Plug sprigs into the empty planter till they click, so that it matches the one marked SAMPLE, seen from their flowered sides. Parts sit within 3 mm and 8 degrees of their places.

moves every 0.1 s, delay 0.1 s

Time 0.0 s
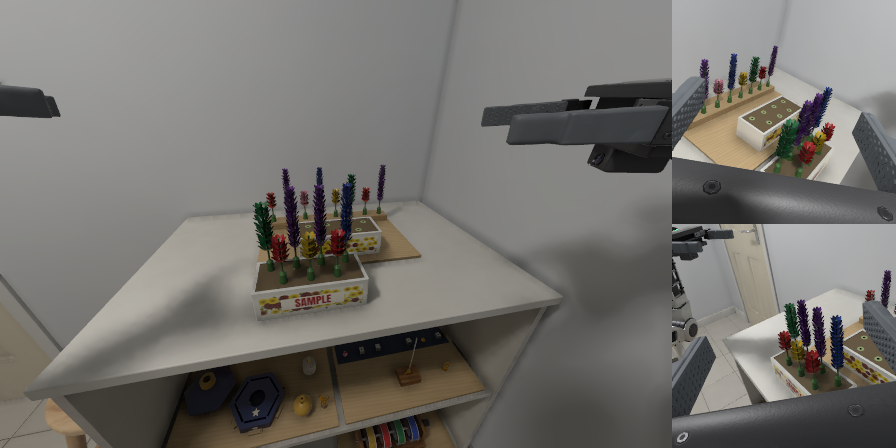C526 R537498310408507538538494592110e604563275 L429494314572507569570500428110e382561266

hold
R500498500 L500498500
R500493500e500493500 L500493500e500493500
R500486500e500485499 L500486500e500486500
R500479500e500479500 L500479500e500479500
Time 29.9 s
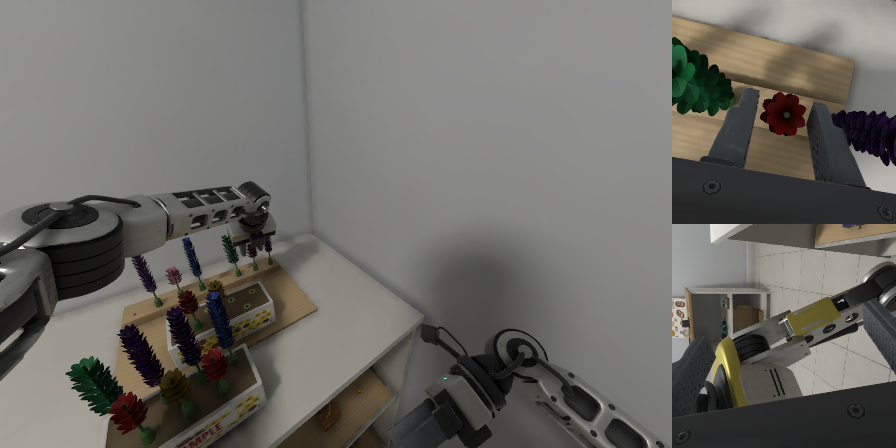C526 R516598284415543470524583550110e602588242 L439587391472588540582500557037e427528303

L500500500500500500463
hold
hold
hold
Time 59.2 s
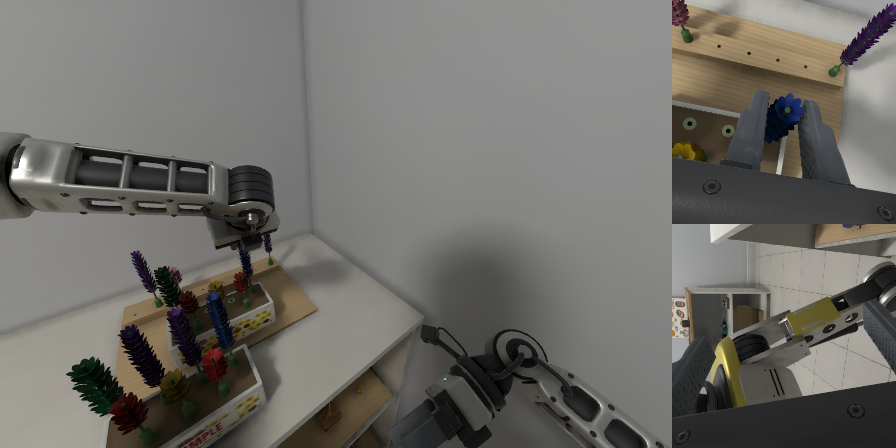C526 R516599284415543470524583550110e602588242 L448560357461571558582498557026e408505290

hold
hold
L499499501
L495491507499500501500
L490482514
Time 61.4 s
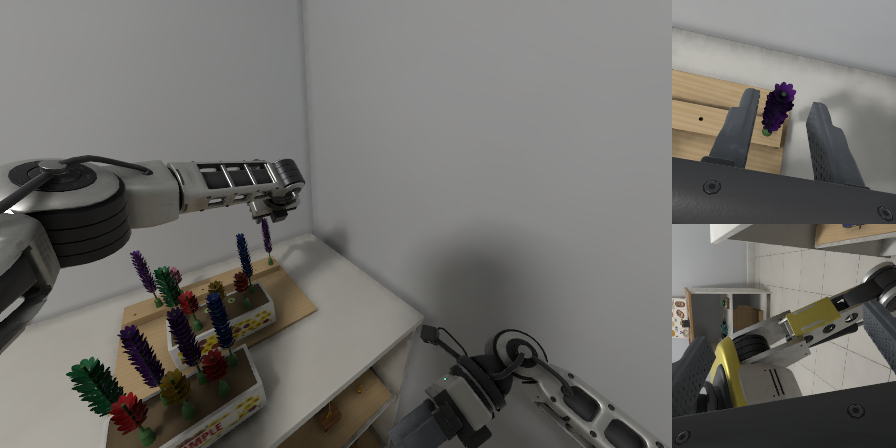C526 R516599284415543470524583550110e602588242 L450565395458567561582500558036e434520303

L494514509
L497507504
L499502501
L500500500
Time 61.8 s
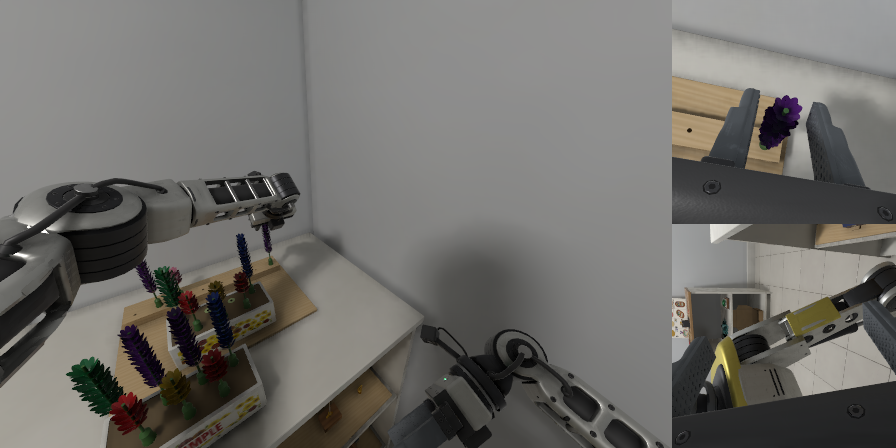C526 R516599284415543470524583550110e602588242 L448570399458567561582500557036e435523303

L500500500500500500464
L500500500
hold
hold
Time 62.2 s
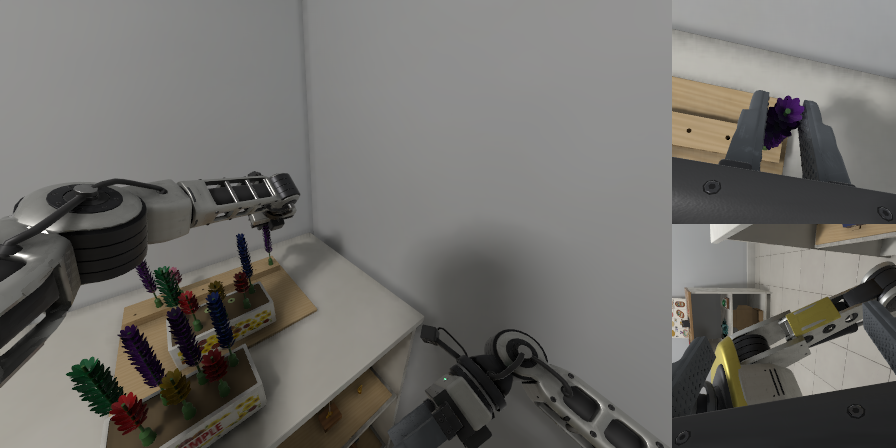C526 R516599284415543470524583550110e602588242 L448570399458567561582500557023e435523304

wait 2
L500494500
L500487500
L500481500
L499476498
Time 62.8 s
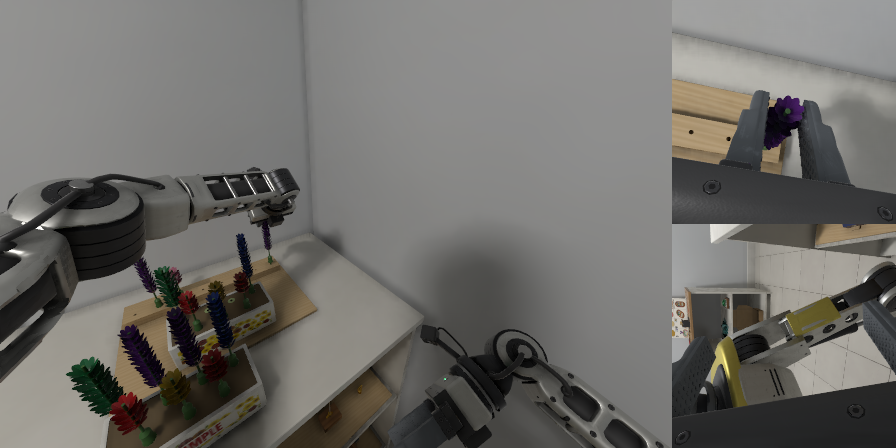C526 R516599284415543470524583550110e602588242 L448565399458567561582500557023e435521303

L497469489
L493465478e475470489
L487475465
L484490455
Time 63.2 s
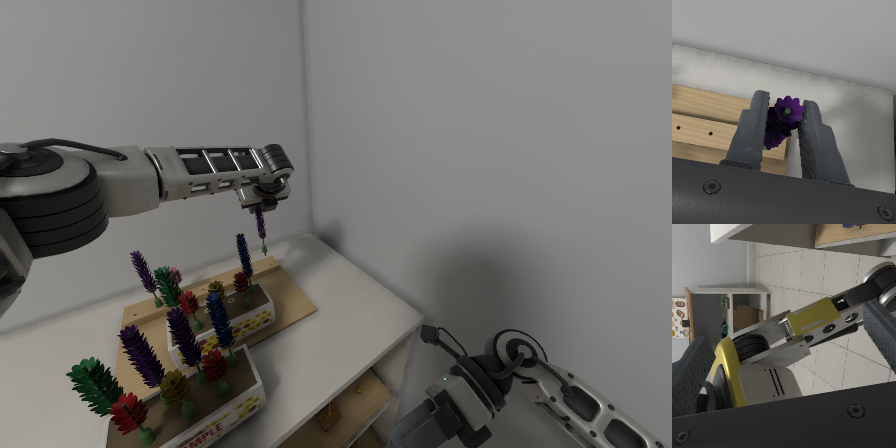C526 R516599284415543470524583550110e602588242 L445552390458567561582499557023e424511299

L482499450
L482501448
L483501448
L485501449e467491474
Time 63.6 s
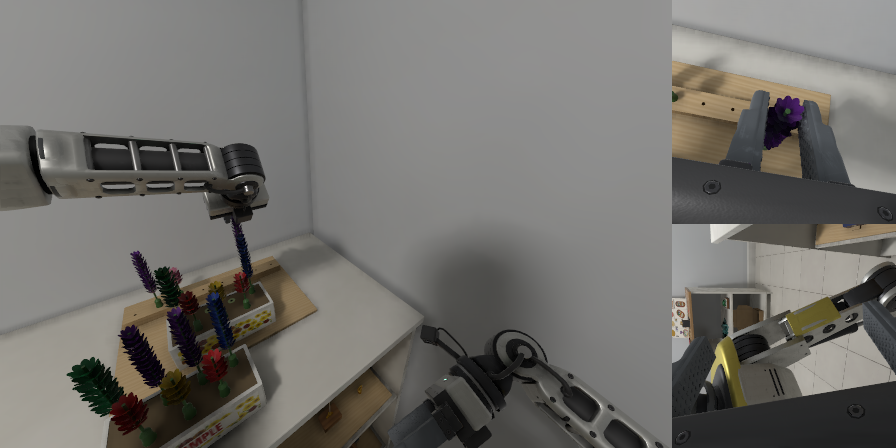C526 R516599284415543470524583550110e602588242 L437552369458567562582499557023e405505289

L495501454
L505502460
L509506473
L507509485
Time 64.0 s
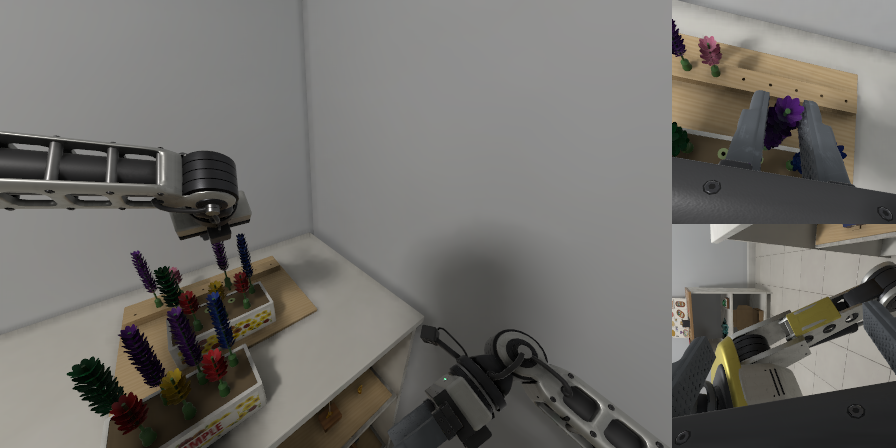C526 R516599284415543470524583550110e602588242 L437553352458567561582499557023e398503283

L504507494
hold
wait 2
L500501500
L500502500
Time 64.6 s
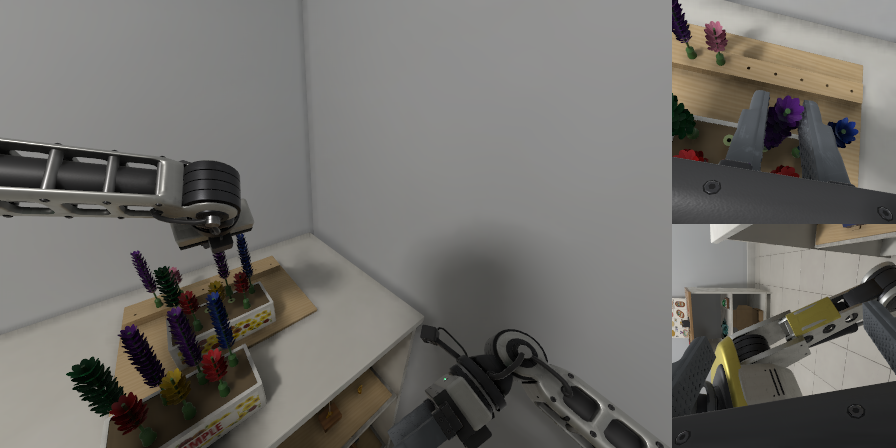C526 R516599284415543470524583550110e602588242 L438554350458567561582500557023e399503283

L500503500
L500505500
L500506500
L500506500
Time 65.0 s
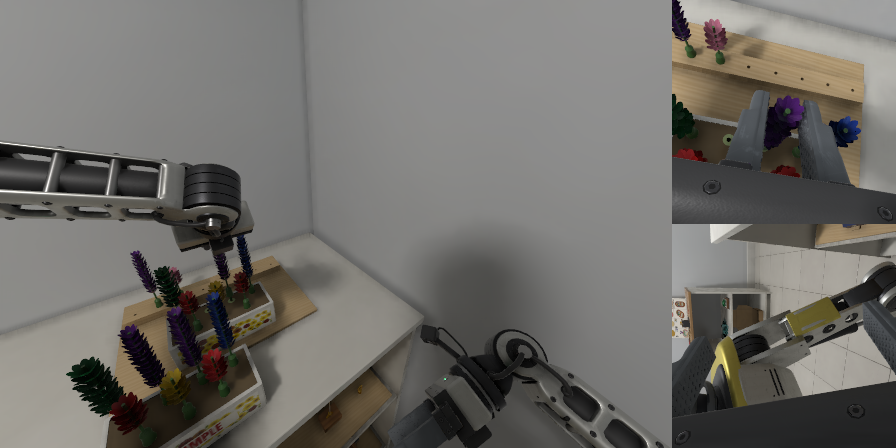C526 R516599284415543470524583550110e602588242 L438556350458567561582500557023e399504284

L500505500
L500505500
L501506500
L501506500
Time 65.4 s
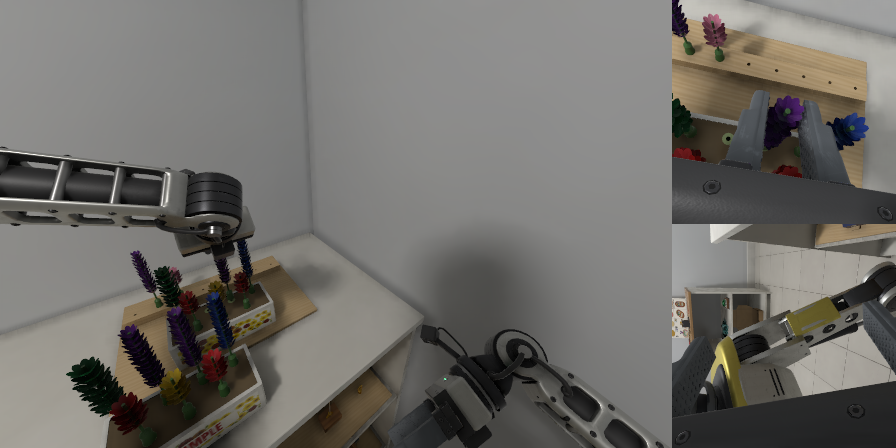C526 R516599284415543470524583550110e602588242 L438558350458567561582500557023e399505285

L500506500
L500506500
L500508500
L500511500
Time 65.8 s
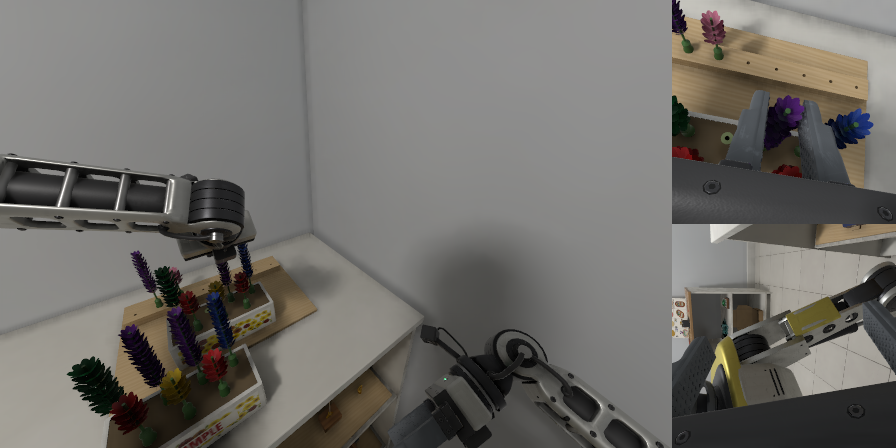C526 R516599284415543470524583550110e602588242 L438559351457566562582499557023e399506285

L499513500
L499515500
L499517500
L499501500498500499500
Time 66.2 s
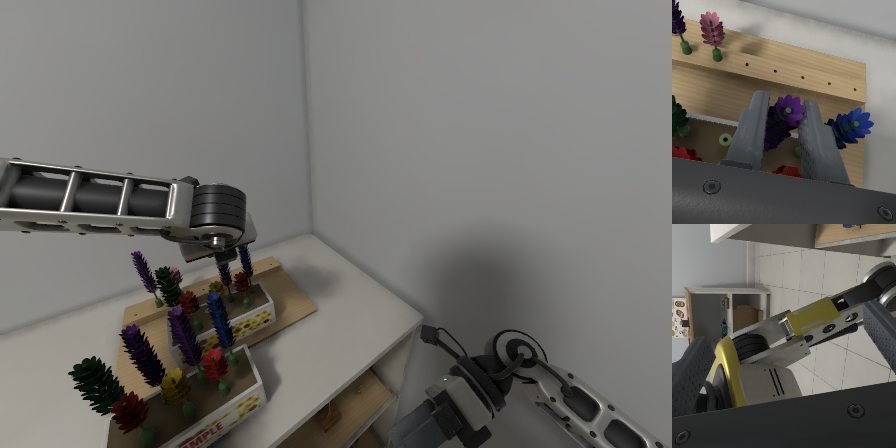C526 R516599285415543470524583550110e602588242 L438560351457565563582499558023e399507286

hold
hold
hold
hold
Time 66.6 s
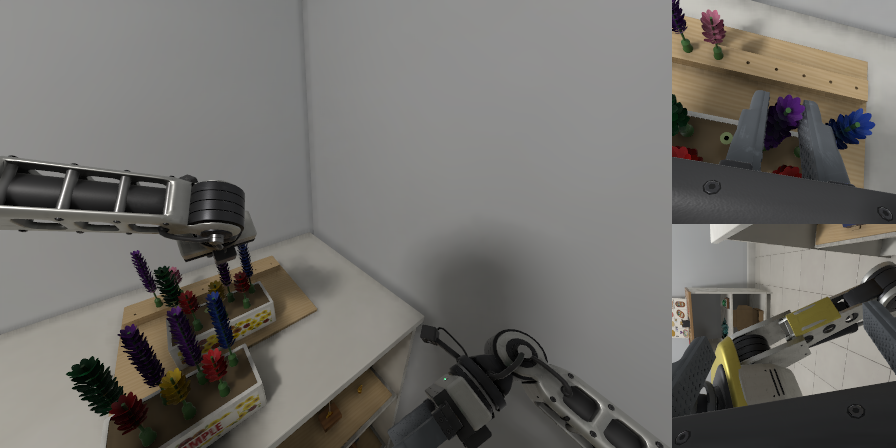C526 R516598284415543470524583550110e602588242 L438560351457566562582499558023e399506285

hold
L500500500499501500500
L500498500
L500498500499500500500
hold
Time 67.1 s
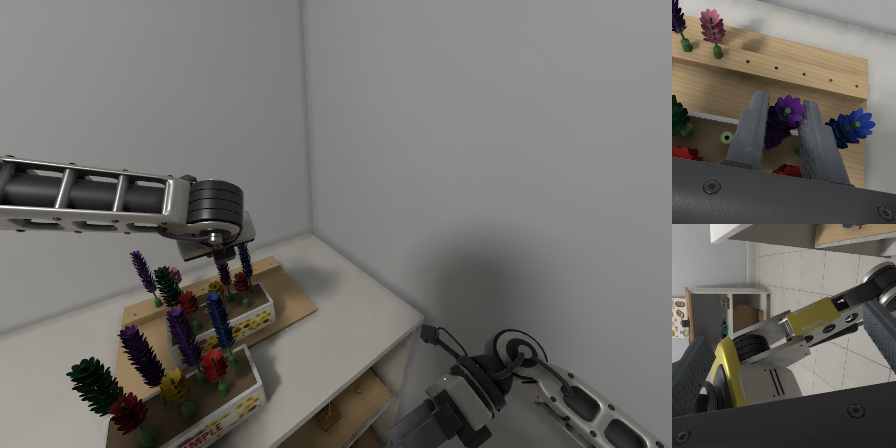C526 R516599284415543470524583550110e602588242 L438560350458567561582499557023e399506285

hold
L500500500500500500500
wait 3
L500500500500500500513
hold
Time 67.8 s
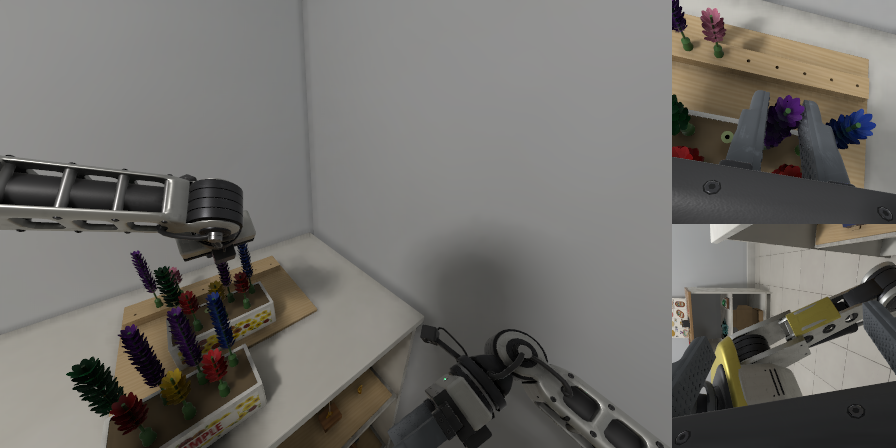C526 R516599284415543470524583550110e602588242 L438560351458567561582499557036e398506285

hold
hold
L499496501
L497485504500500501500
L492474507
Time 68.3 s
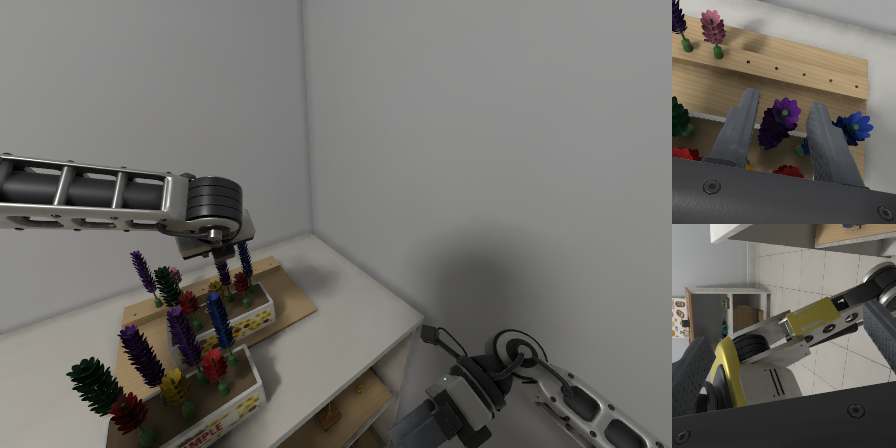C526 R516599284415543470524583550110e602588242 L437557351458567561582500557036e398505284

L483468510
L472472508499500499500
L461490500498500499500
L454506493498500499500e470510473
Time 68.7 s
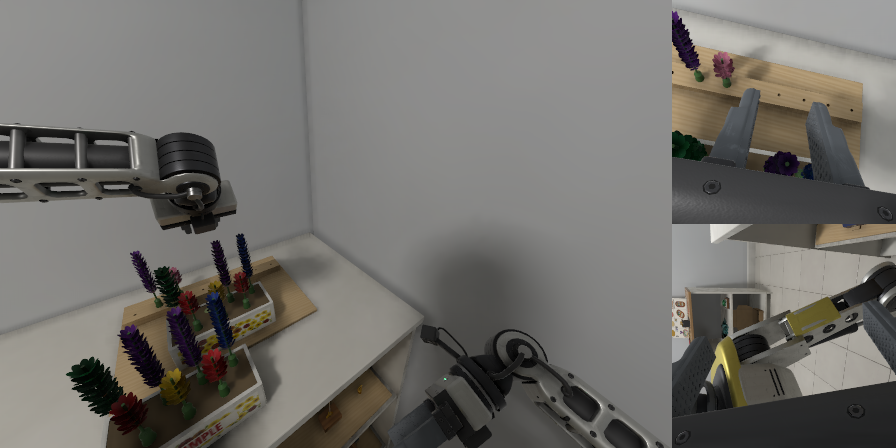C526 R516599284415543470524583550110e602588242 L426547354458568560582500557036e392505278

L451514491498500499500e470514471
L452515490498500499500e472516470
L453516490498500499500
L457514491
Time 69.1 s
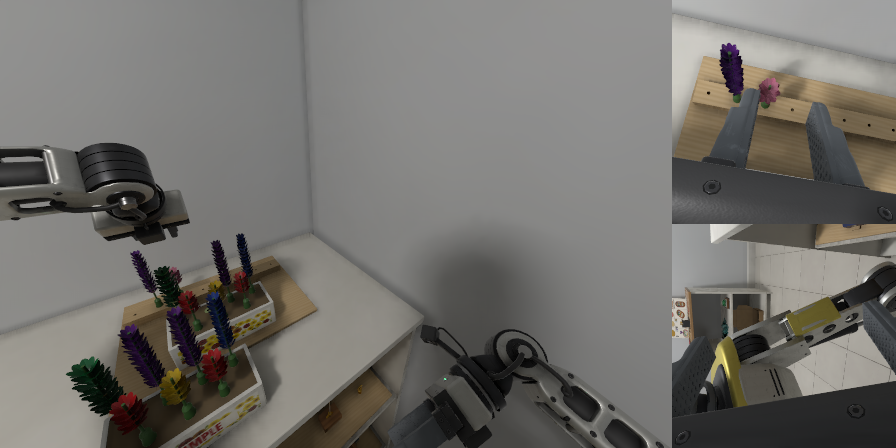C526 R516599284415543470524583550110e602588242 L406553350459571558582500557036e379511265

L466511493499500499500
L477507495
L489503498
L497501499
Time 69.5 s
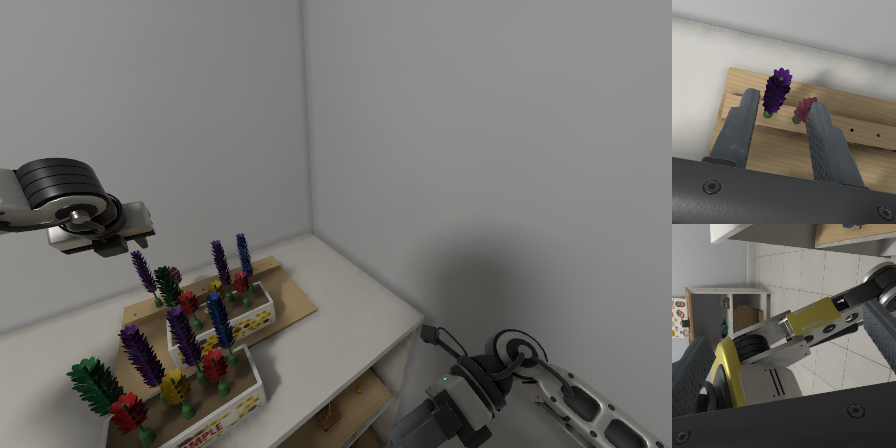C526 R516598284415543470524583550110e602588242 L395556349460572557582500557036e374516259

hold
hold
L495510507
L491520514500499500500
L488525517
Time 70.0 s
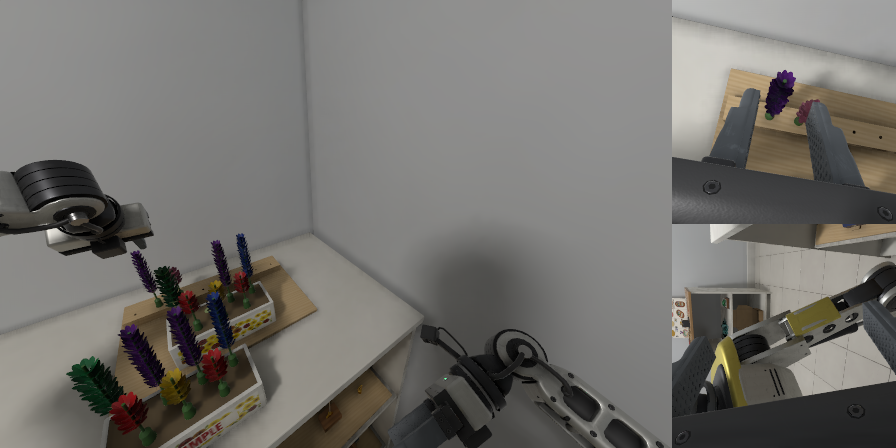C526 R516598284415543470524583550110e602588242 L394559350460572557582500557036e375517261

L489523516
L491519512
L494514509
L497507504
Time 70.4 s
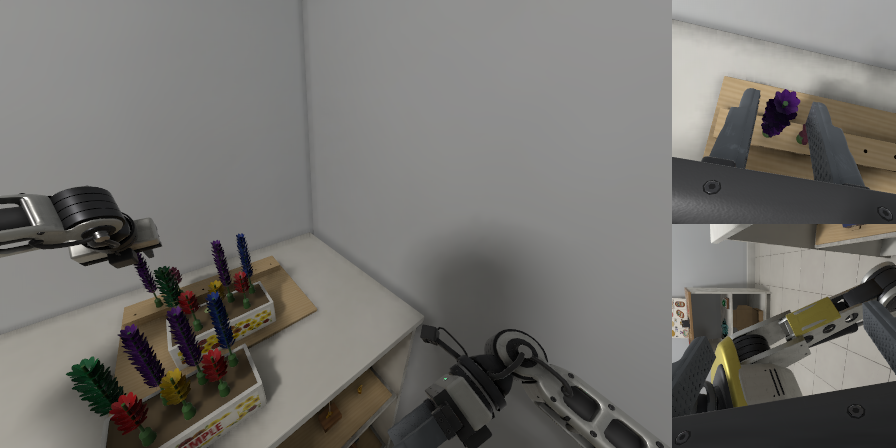C526 R516599284415543470524583550110e602588242 L390568357460572557582500558036e376520264

L499502501
hold
L500500500500500500464
hold
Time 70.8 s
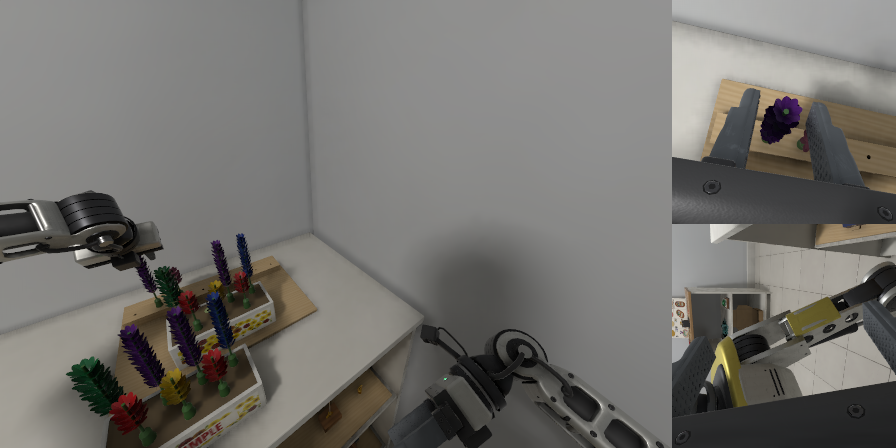C526 R516599284415543470524583550110e602588242 L389569357460572557582500558036e376520264

hold
hold
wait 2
L500494500
L500487500e501493499
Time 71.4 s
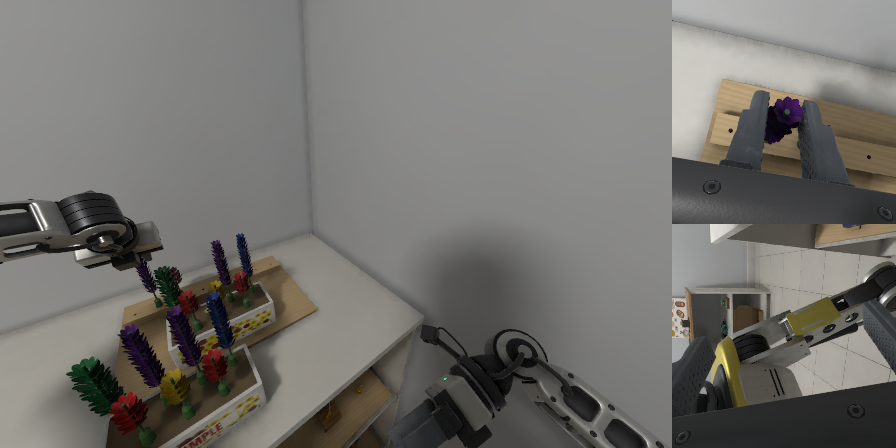C526 R516599284415543470524583550110e602588242 L389569357460572557582500558023e376520264

L500480500
L502476499
L512469496
L524466493
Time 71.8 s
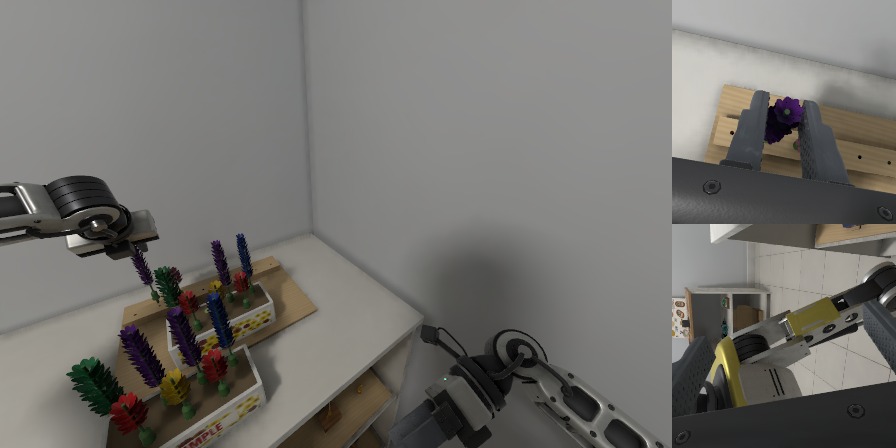C526 R516599284415543470524583550110e602588242 L390561357460572557582500558023e377516263

L538476488
L547490485e511485511
L551498484e514484515
L551500483e516485517
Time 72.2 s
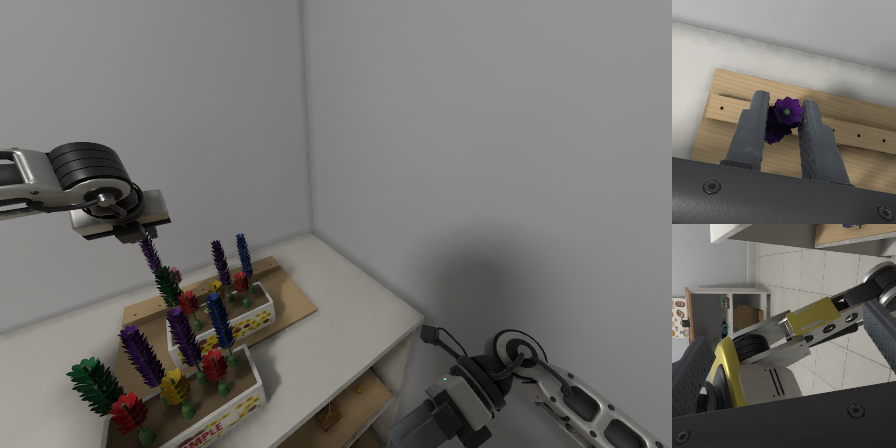C526 R516599284415543470524583550110e602588242 L407552351459571557582500558023e381510267

L547501484
L541502486
L529505491
L516508495
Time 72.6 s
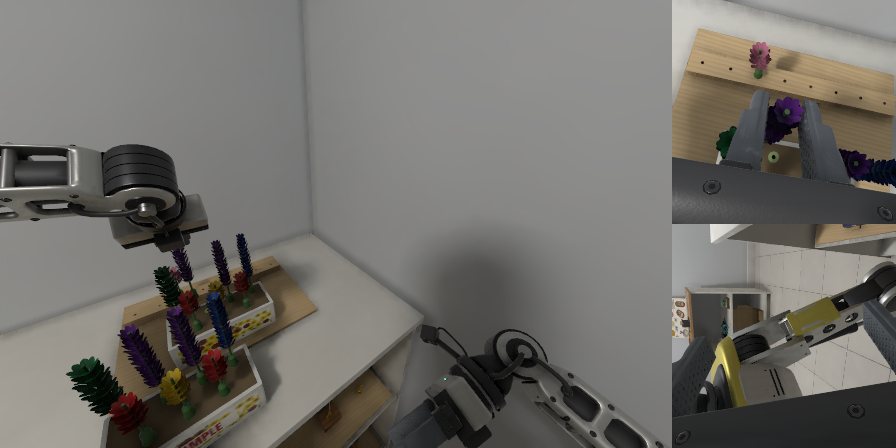C526 R516599284415543470524583550110e602588242 L425552344459571557582500558023e388506274

L507506498
hold
hold
hold
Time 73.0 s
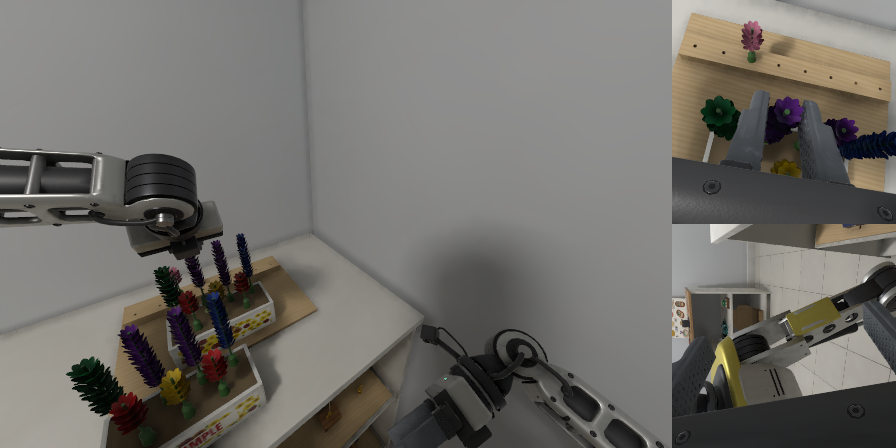C526 R516599284415543470524583550110e602588242 L428554343460572557582500558023e389506276

hold
L499501500
L499502500
L500504500
L500505500
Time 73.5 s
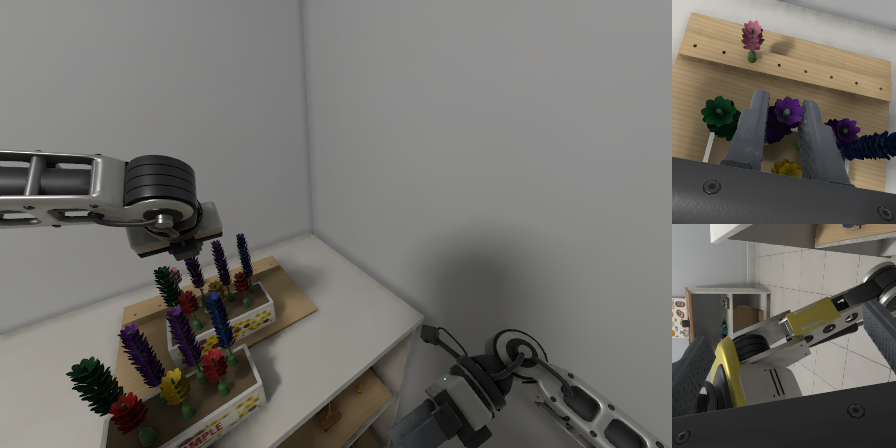C526 R516599284415543470524583550110e602588242 L428555343460572557582500558023e389506276

L500506500
L500506500
L500506500
L500506500
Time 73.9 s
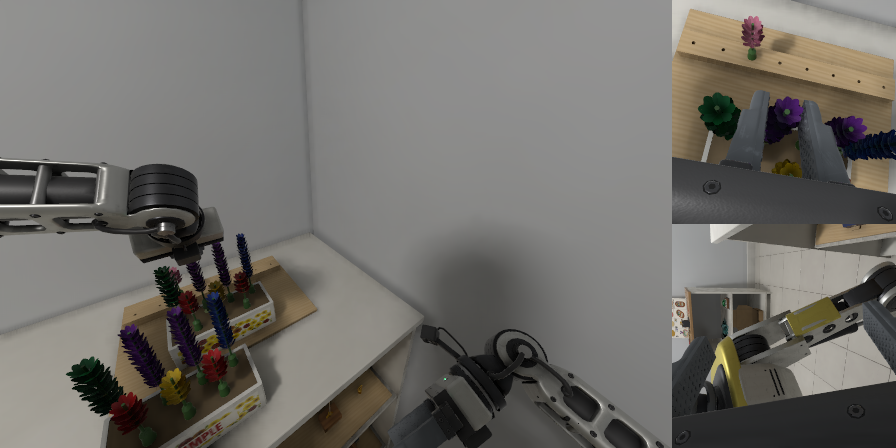C526 R516599284415543470524583550110e602588242 L428557343460572557582500558023e389507276

L500506500
L500506500
L500506500
L500507500
